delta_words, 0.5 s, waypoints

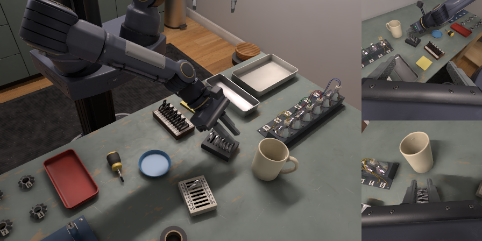R 175 582 511, 71 63 -33, -55 20 -81, 20. L 125 382 878, -8 54 -84, -99 2 11, 110. Camera 666, 4 72 69, 100 -5 0

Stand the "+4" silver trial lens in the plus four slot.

R right 7 down 22 near 3 tipaway 0 L tipaway 0
